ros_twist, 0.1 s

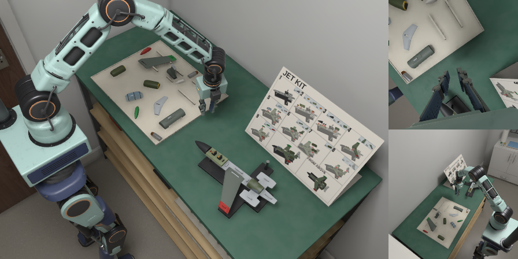R 544 -171 110, 4 13 -99, 95 -30 0, 25. Base. Camera -73 -856 1203, 38 47 -80, 78 -62 0

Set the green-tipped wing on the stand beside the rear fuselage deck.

twist: {linear: {x: 0.076, y: 0.260, z: -0.027}, angular: {x: -0.10, y: 0.02, z: 1.46}}
gripper: {position: 0.025}
cmd_vel: {linear: {x: 0.000, y: 0.000}, angular: {z: 0.00}}
